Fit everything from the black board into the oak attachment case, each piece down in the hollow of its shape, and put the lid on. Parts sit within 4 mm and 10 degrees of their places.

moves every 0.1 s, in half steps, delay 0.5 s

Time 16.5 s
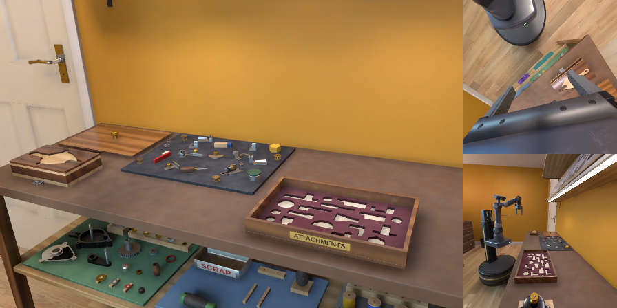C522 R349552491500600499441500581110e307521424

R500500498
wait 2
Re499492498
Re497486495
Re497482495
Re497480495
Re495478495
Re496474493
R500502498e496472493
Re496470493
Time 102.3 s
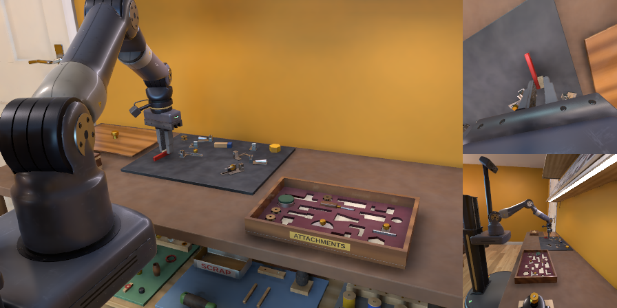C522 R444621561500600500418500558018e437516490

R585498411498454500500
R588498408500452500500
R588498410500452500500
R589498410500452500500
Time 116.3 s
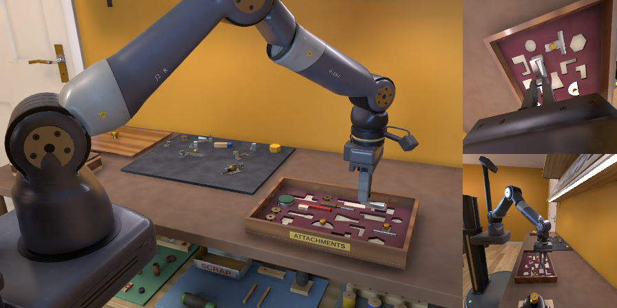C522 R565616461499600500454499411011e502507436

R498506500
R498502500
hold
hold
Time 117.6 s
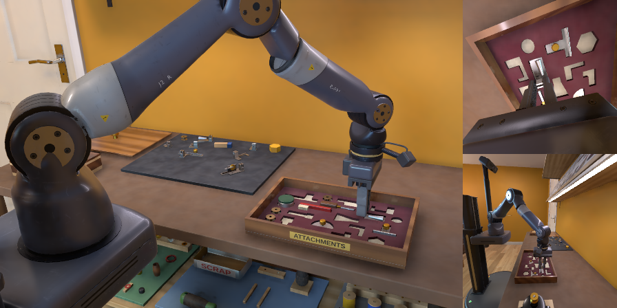C522 R565624461499600500454499411016e504512437

R476470533501512502540
R458482556501518502540
R444490577501524502540
R432498593501530502533
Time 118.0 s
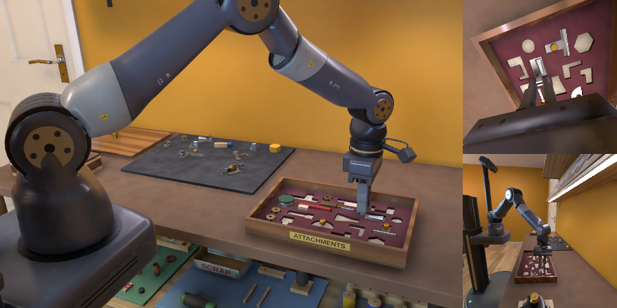C522 R564621461499600500454499411016e504510436

R429500598501532502500
R429498598503532503500
R429498600503532503500
R429498600503532503500
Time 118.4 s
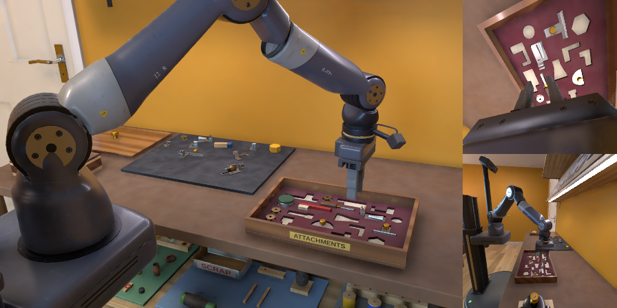C522 R559615468498600501446500416034e500505439

R431498599505530503500
R431498599505532503500
R431498597503532503500
R429498598504530501500
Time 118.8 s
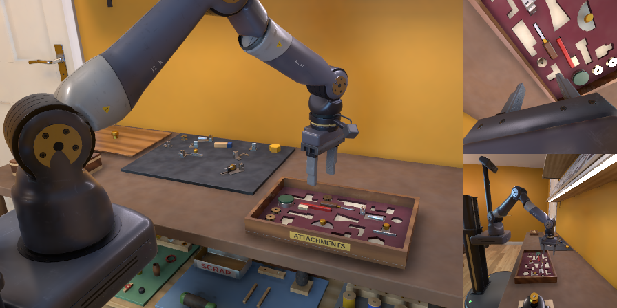C522 R545615489497600503428500431067e492504450

R429498600506532501500
R431498597506532501500
R431498597504532501500
R431500599504532501500
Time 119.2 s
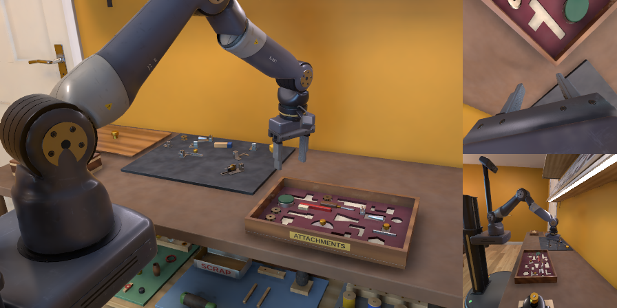C522 R529615512496600506413499450067e484505461

R431500599504532501500
R431500597504532501500
R431502599504532501500
R440504588504528501500
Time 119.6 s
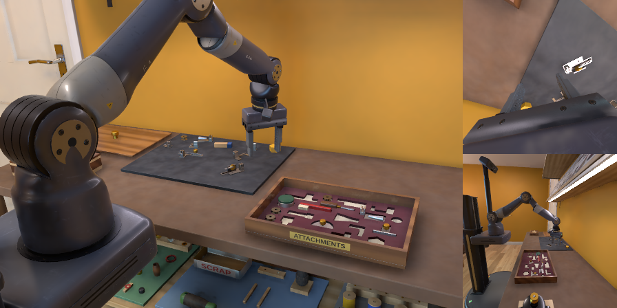C522 R514615534497599510404500473067e475508471

R447506574504524501500
R463504551504518499500
R481502528502510499500
R493500511
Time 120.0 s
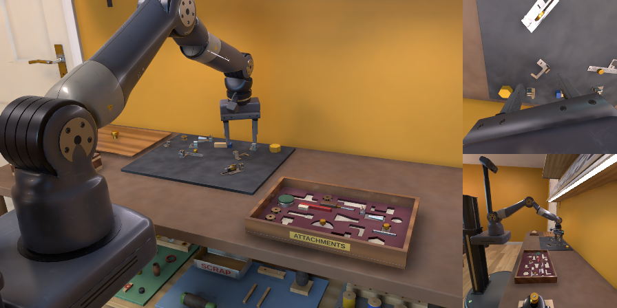C522 R498615556499599512400500497067e466517482

R498500501
hold
hold
hold
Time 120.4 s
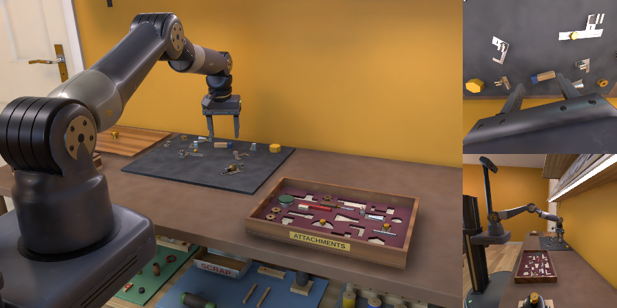C522 R487617573502599514401500516067e459529490

hold
hold
R502498499
R503498497
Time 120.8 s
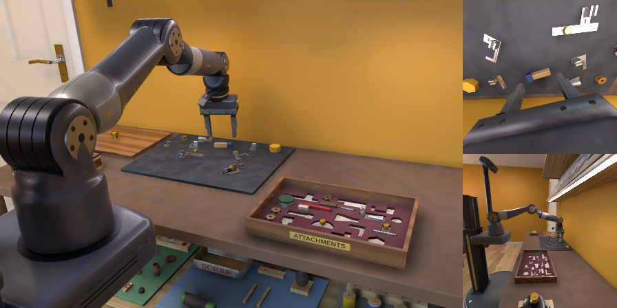C522 R486617574502599514401500517067e458531490

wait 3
R500508498
R500520498
R500526498
R500526498
R500518498
